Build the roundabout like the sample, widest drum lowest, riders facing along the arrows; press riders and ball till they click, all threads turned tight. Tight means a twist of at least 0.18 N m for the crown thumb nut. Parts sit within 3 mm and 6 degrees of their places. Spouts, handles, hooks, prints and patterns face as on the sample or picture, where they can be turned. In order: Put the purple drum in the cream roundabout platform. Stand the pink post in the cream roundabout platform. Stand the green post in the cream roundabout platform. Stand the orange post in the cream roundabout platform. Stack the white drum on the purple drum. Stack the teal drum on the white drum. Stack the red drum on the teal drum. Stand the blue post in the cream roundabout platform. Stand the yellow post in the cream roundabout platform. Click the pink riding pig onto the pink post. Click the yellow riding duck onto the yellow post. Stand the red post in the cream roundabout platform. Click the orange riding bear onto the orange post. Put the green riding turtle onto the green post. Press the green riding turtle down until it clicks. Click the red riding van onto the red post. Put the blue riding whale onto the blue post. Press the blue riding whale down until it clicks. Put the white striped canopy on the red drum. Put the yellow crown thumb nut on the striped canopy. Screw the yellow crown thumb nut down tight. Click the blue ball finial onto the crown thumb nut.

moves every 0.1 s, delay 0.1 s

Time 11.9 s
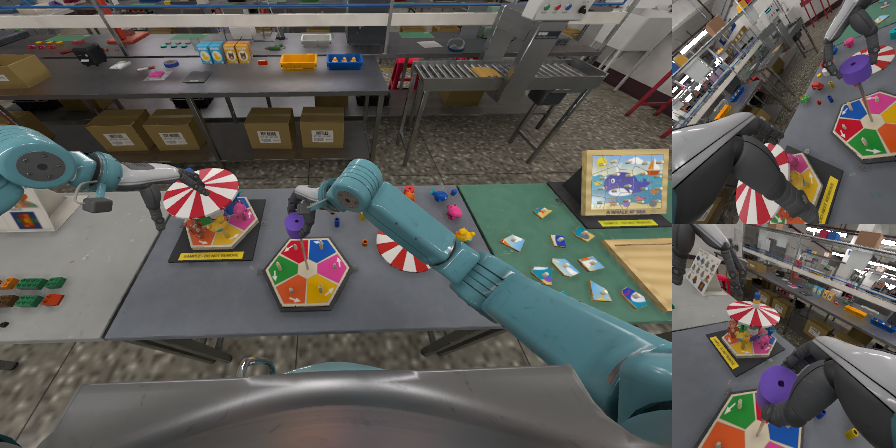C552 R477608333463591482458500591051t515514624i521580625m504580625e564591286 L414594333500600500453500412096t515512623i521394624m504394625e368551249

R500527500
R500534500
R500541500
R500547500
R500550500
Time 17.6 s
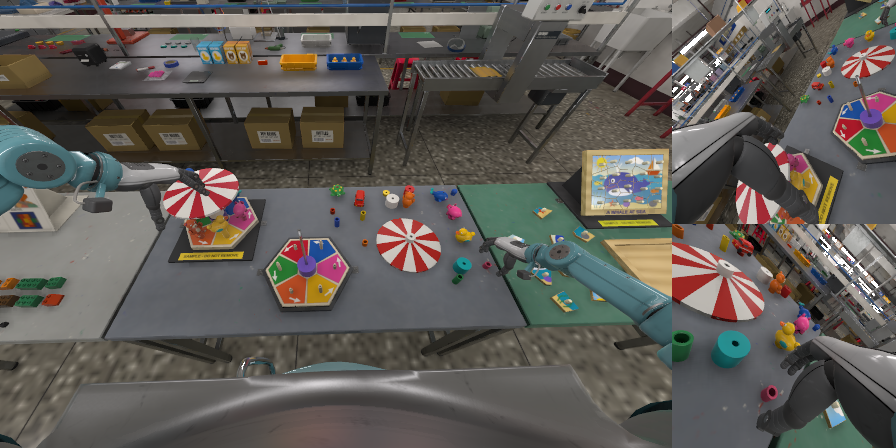C552 R628664337500600500483500598072t515503624i522590626m504590625e620578255 L414594333500600500453500412096t515512623i521394624m504394625e368551249

R500500500
R501501500t500503500i500498500m500497500
R501508500t500505500i500496500m500495500
R500514500t500505500m500495500
R499514500t500505500i500496500m500495500
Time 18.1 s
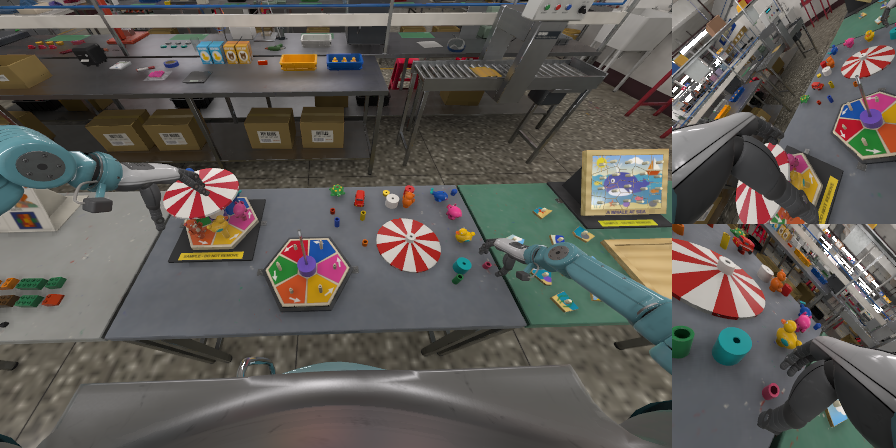C552 R628667337500600500483500598065t515507624i521588626m504587625e619579256 L414594333500600500453500412096t515512623i521394624m504394625e368551249

R500509501t500505500i500496500m500495500
R500505500500500499500t500504500i500496500m500495500
Rt500504500i500496500m500495500
Rt500504500i500495500m500495500
Rt500504500i500495500m500495500
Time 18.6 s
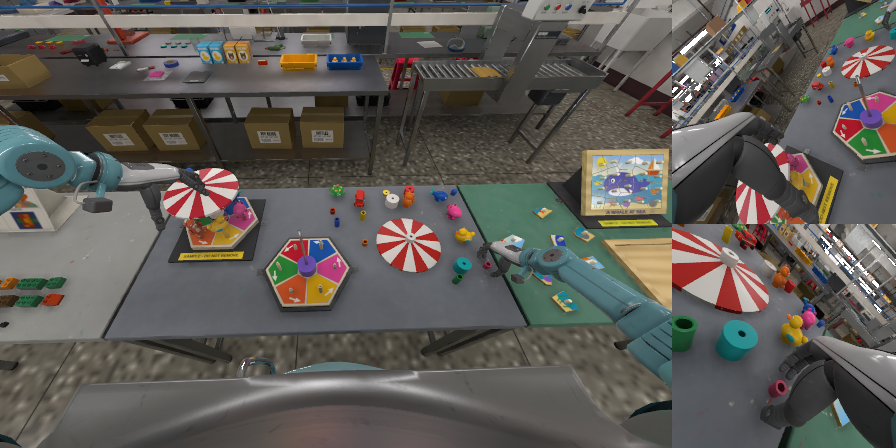C552 R628670337500600500483500598053t515513624i521582626m504579625e616582258 L414594333500600500453500412096t515512623i521394624m504394625e368551249

Rt500504500i500495500m500495500
Rt500504500i500495500m500495500
Rt500504500i500494500m500495500
Rt500504500i500494500m500495500
Rt500504500i500494500m500495500
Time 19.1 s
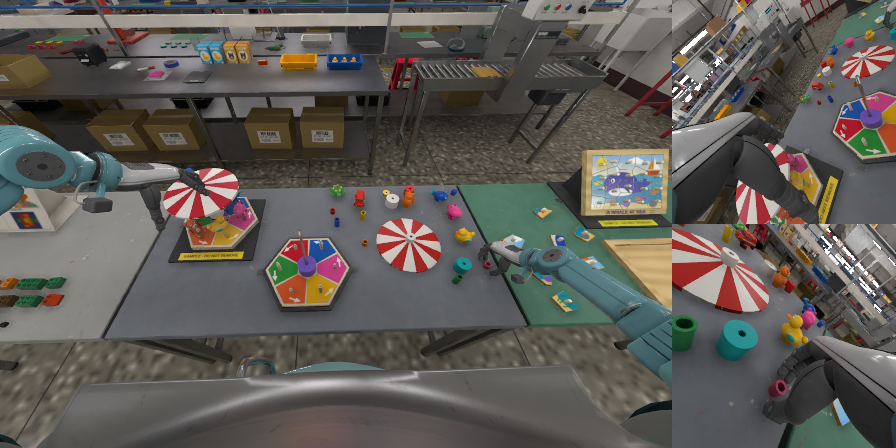C552 R628670337500600500483500598039t515519624i521573626m504572625e616582258 L414594333500600500453500412096t515512623i521394624m504394625e368551249

Rt500504500i500494500m500495500
Rt500504500i500494500m500495500
Rt500504500i500494500m500495500
Rt500505500i500494500m500495500
Rt500505500i500494500m500495500
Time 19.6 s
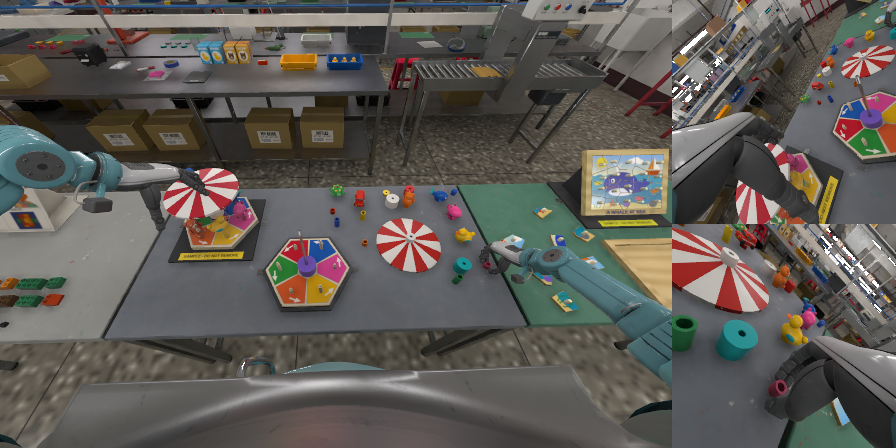C552 R628670337500600500483500598025t515524624i521564626m504564626e616582258 L414594333500600500453500412096t515512623i521394624m504394625e368551249

Rt500505500i500494500m500494500
Rt500505500i500493500m500494500
Rt500505500i500493500m500494500
Rt499500500i500498499m500494500
Rt500504499i499496498m500499499
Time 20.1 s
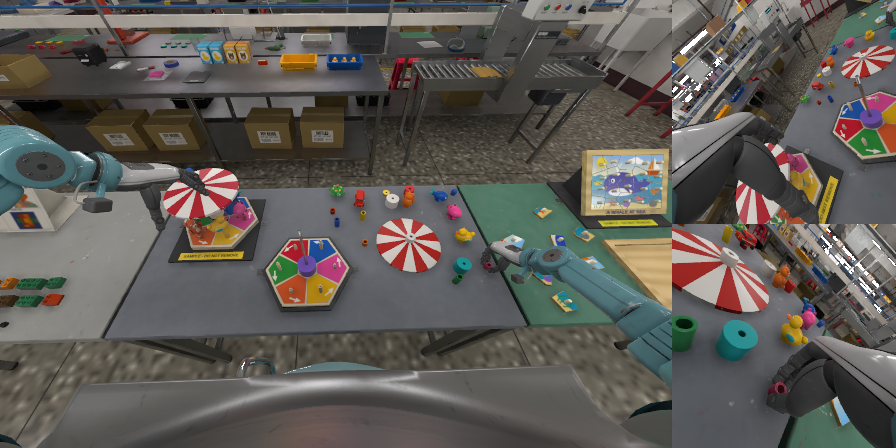C552 R628670337500600500483500598013t515529625i522557627m504556626e616582258 L414594333500600500453500412096t515512623i521394624m504394625e368551249

Rt500509497i499494497m500499498
R500499500t501512497i499493498m500499498
R500490501e509489498
R497480501m500497499
R486474500500499500500i499492497
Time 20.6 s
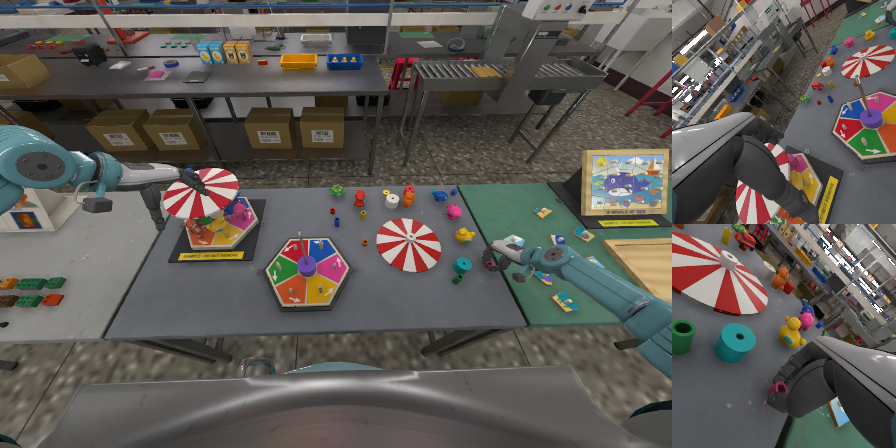C552 R628667337501600500483500598011t515530624i521557626m504556625e617580257 L414594333500600500453500412096t515512623i521394624m504394625e368551249

R471474498500498500500t501511497m501496498
R458478498500497500500t501512497i499491497
R448483498500497501500t501513497
R444488498500497501500i500491497
R445490499500497501500
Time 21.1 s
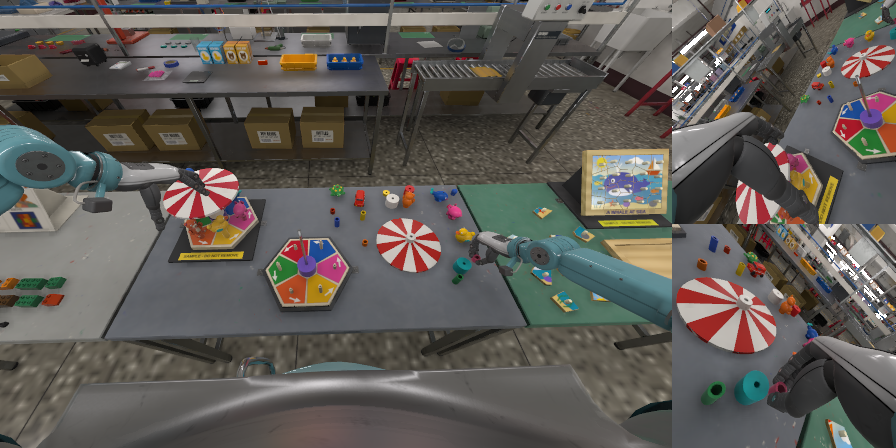C552 R608656336501600500478500598011t515530625i521556626m504556625e625569253 L414594333500600500453500412096t515512623i521394624m504394625e368551249

R445490499500497501500
R445491499500497500500
R445492499500497500500
R445494498500497500500
R445496498500497500500
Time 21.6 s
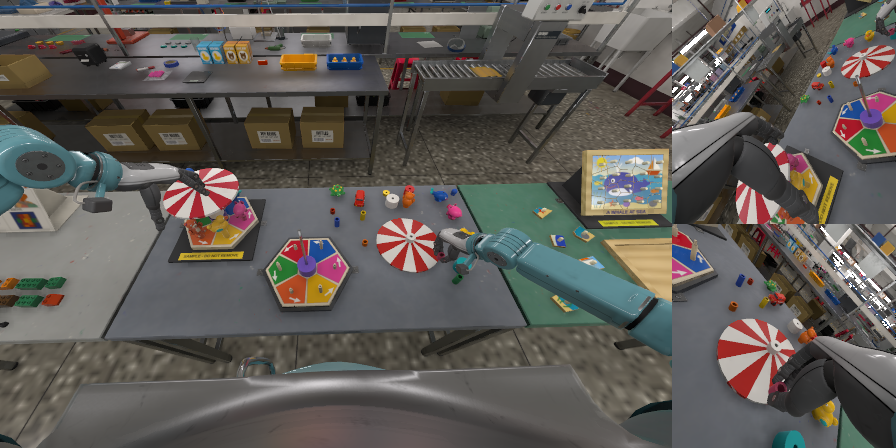C552 R578651336501600500472500596011t515530625i522556626m504556625e621577254 L414594333500600500453500412096t515512623i521394624m504394625e368551249

R444497499500497501500
R444499499500497501500
R444502498500497500500
R444504498500496500500
R444505498500496500500
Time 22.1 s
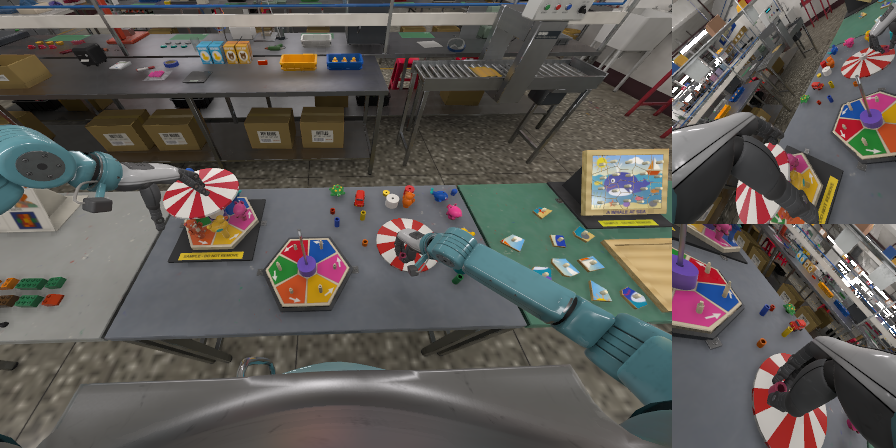C552 R547651335500600500467500594011t515530625i522556626m504556625e608590259 L414594333500600500453500412096t515512623i521394624m504394625e368551249

R445506499500497500500
R444506499500497500500
R444507498500497500500
R446506498500497500500e460510513
R451505498500497500500
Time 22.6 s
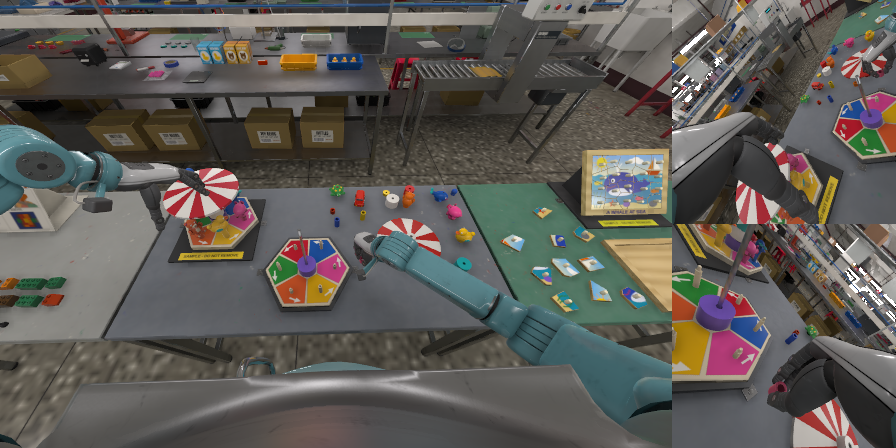C552 R517654334500600500461501592011t515530625i522556626m504556625e586600266 L414594333500600500453500412096t515512623i521394624m504394625e368551249

R457505499500497500500
R467504499
R478502499
R490501500
R497500500
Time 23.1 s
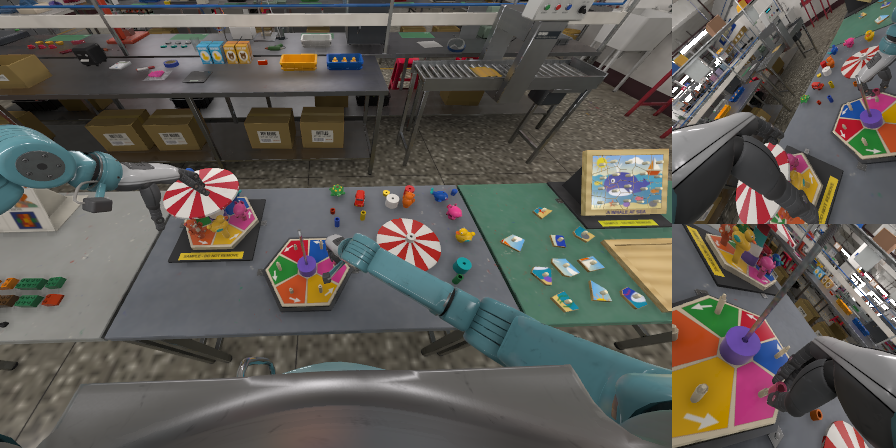C552 R499656333501600499459501591011t515530625i522556626m504556625e570603270 L414594333500600500453500412096t515512623i521394624m504394625e368551249

R500500500500499500500
hold
hold
R499501500500500501500
R499503500500500502500
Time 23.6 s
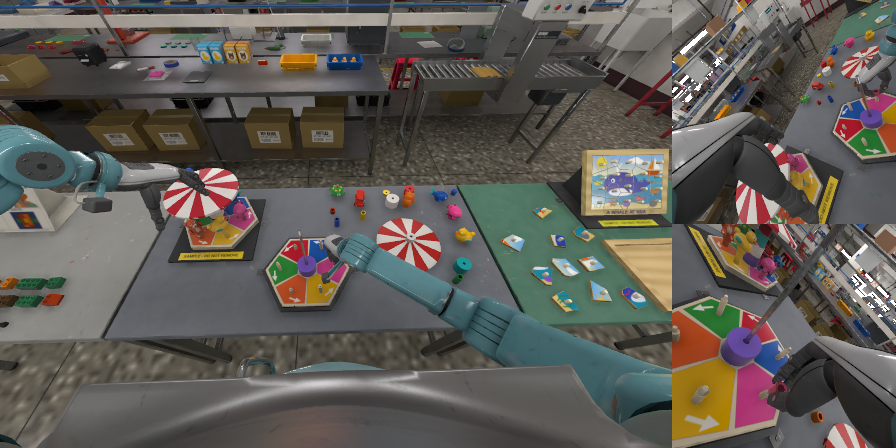C552 R499656333501600500458501591011t515530625i522556626m504556625e569603270 L414594333500600500453500412096t515512623i521394624m504394625e368551249

R499505500
R500507500
R500509500
R500512500
R500513500
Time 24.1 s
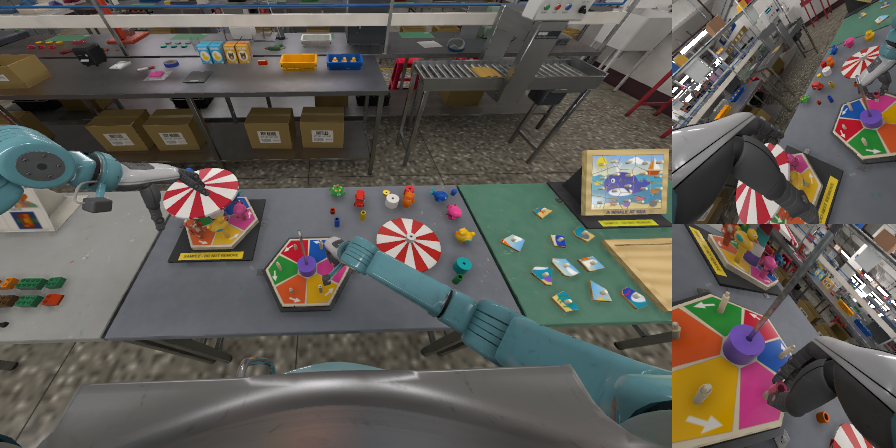C552 R498660333499600499458500591011t515530625i522556626m504556625e569603270 L414594333500600500453500412096t515512623i521394624m504394625e368551249

R500512499
R500510499
R501507500
R500503500
hold
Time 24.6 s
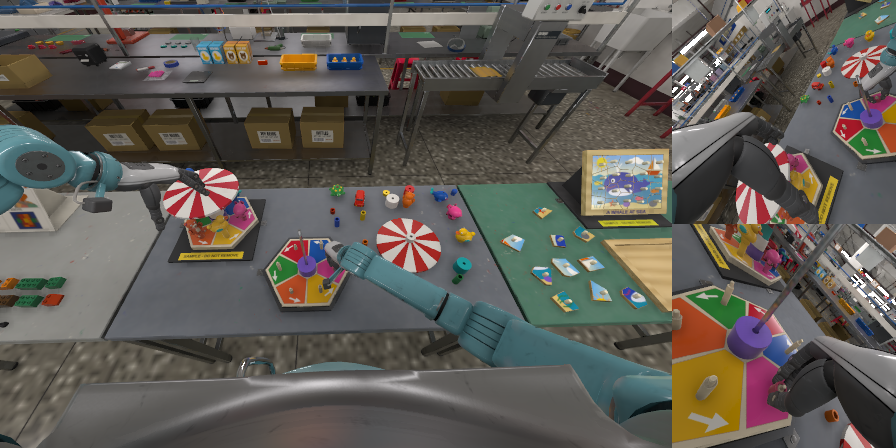C552 R498665333499600500458500591011t515531625i522556626m504556625e567604269 L414594333500600500453500412096t515512623i521394624m504394625e368551249

hold
R500500500t501510497i499493497m500497499
R500501500t500503499i500498499m500499499
R500500500t500499500i500501500m500501500
R500499500t500499500i500501500m500501500
R500498500t500498500i500502500m500502500
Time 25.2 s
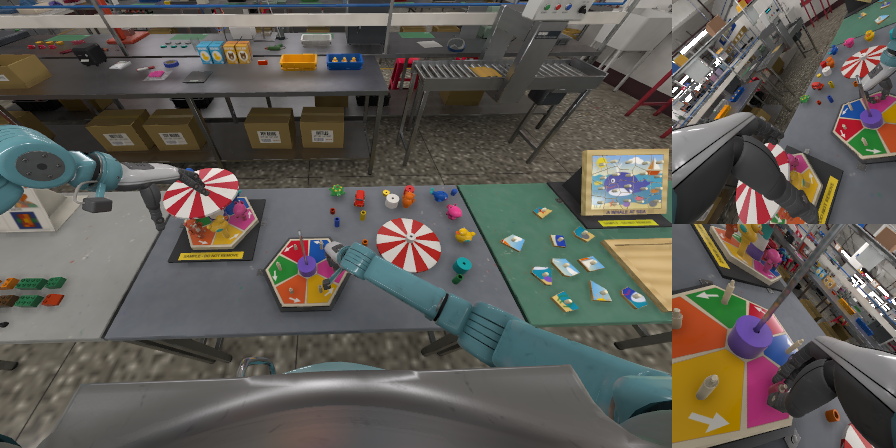C552 R498665333499600500458500591013t515529625i522557626m504557625e567604269 L414594333500600500453500412096t515512623i521394624m504394625e368551249

R501496500t500498500i500502500m500503500
R505490500t500495500i500507500m500508500
R511485499500499500500t500491500i499514500m500513500
R523486498500498500500t500491500i499514499m500513500
R534489497500497500500t500495500i499509499e536493497
